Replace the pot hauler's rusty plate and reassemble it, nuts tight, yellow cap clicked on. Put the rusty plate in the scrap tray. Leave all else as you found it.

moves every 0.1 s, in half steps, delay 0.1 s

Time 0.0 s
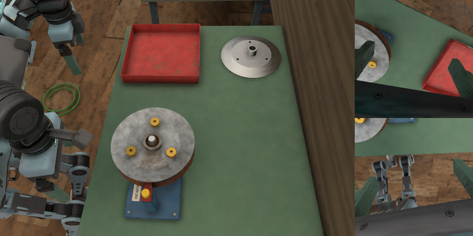C557 R435635308499600500512500401110e388587247 L425635392500600499487501599110e409605463

hold
B501501496
B504504487
B508509474
B512513461
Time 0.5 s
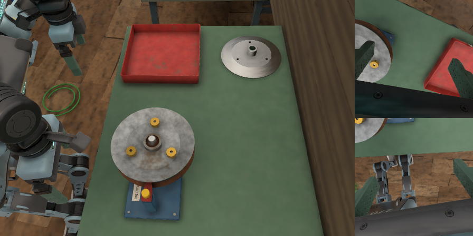C557 R434635306499600500508500400110e385587247 L427635390500600499491501600110e414605462

B515517450
B518520441
B521522433
B523523428
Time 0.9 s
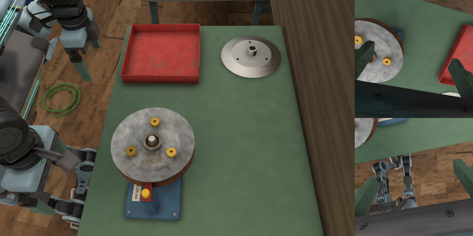C557 R430635300499600500491500400110e372587249 L438635384500600499508501600110e438605457

B523523425
B523523425
B523523427
B521522432
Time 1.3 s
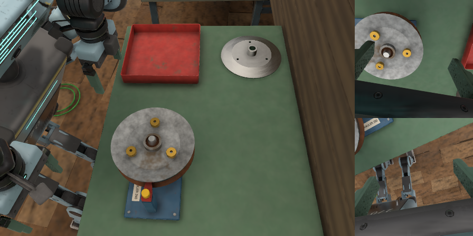C557 R424635292499600500468500405110e356587256 L451635372500600499531501595110e467605443

B519520438
B516517447
B513514458
B509510470
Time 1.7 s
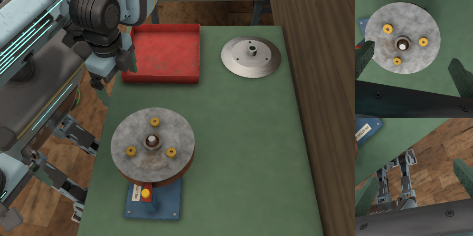C557 R419635287499600500453500412110e346587263 L458635361500600499546501589110e486605429

B505505482
hold
hold
hold
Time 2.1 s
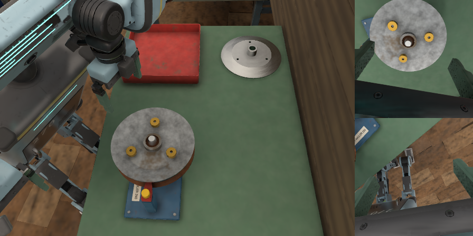C557 R417635286499600500450500413110e344587264 L459635359500600499549501587110e489605426

hold
hold
hold
hold
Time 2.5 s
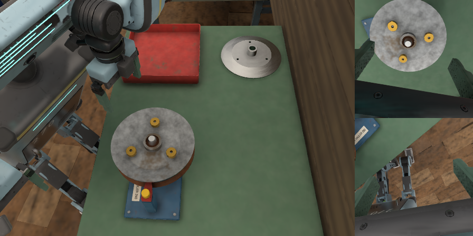C557 R417635286499600500451500413110e344587264 L459635359500600499549501587110e489605426

E505503
E523513
E545525
E556531
E546526
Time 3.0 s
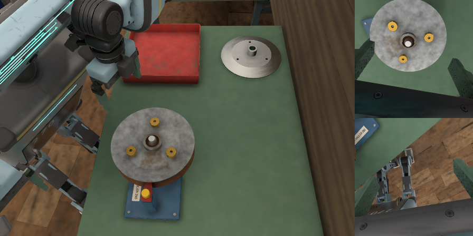C557 R418635286499600500451500413110e344587264 L459635359500600499549501587110e489605426

hold
hold
hold
hold
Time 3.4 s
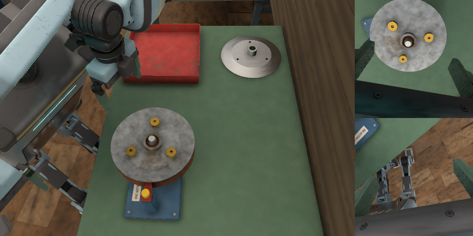C557 R417635286499600500451500413110e344587264 L459635359500600499549501587110e489605426

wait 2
L509534508500526500460
L519570515500554500460
L528600519500574500460e539578520
L533614522500586500460e537586527
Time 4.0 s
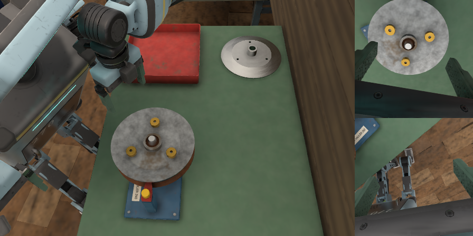C557 R417635286499600500450500413110e344587264 L462645361500600499570501572087e494615429

L532620524500592500463e532592530
L530616523500590500500
L525598520502576499500
L517572514502558499500
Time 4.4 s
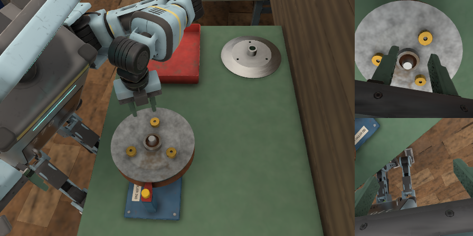C557 R418635286499600500450500413110e344587264 L469671366500600500599500514043e500635435

L508538506500532500500
L502512501
hold
hold
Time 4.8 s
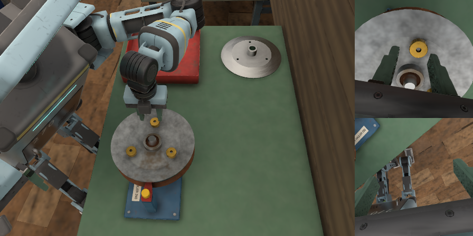C557 R417635286499600500450500413110e344587264 L471678367500600500600500494043e501638436

L502514501500500500500
L507530502
L509536502
L507532502e500512508
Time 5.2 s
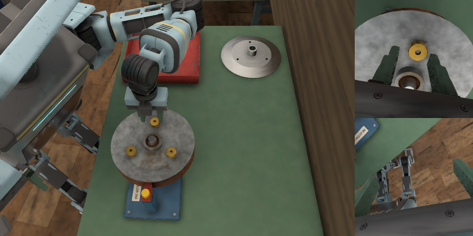C557 R417635286499600500451500413110e344587264 L472682368500600500600500494043e501642437

L504520501
L502506499500500500460
L500502500500500500460
L500500500500500500460
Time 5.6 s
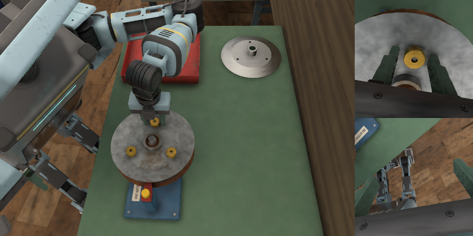C557 R417635286499600500450500413110e344587264 L473686368500600500600500494033e501642438

hold
L498500501500492500500
L498500501500454500500
L498500501500412500500
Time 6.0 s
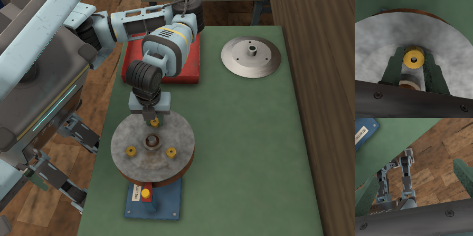C557 R418635286499600500451500413110e344587264 L473686368500600500600500500029e501642438

L498500501500390500500e499488504
L498500501500386500500
L498500501500386500500e499482502
L498500501500386500500
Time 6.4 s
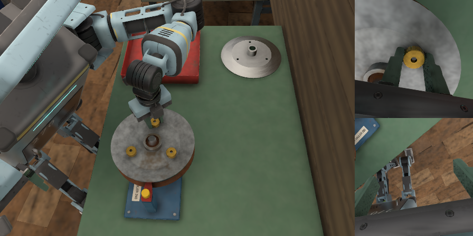C557 R418635286499600500450500413110e344588264 L473686368500600500570500572029e500639439

L498500501500386500500
L498500501500388500500e498488499
L498500501502388499500
L498500501502386499500e498484499
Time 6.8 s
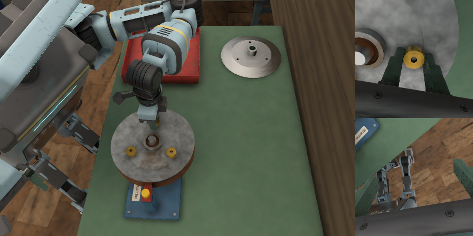C557 R418635286499600500451500413110e344587264 L473686368500600500482500598029e500637439

L498500501502386499500
L498500501502388499500e498484501
L498500501502388499500
L498500501500386500500e496482499
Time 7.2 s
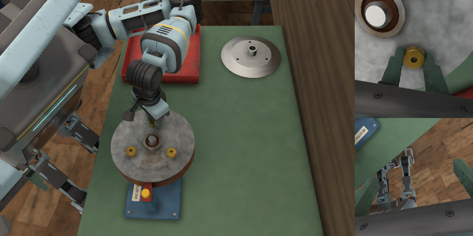C557 R418635286499600500451500413110e344587264 L473686368500600500420500560029e500634440

L498500501500386500500
L500500500500388500500
L500500500500388500500e496484501
L500500500502386499500
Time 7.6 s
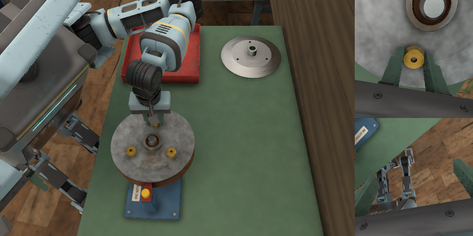C557 R417635286499600500450500413110e344587264 L473685368500600500402500480029e499631440

L500500500502386499500
L501500502500388500500e495482504
L501500502500388500500
L501500502502386499500
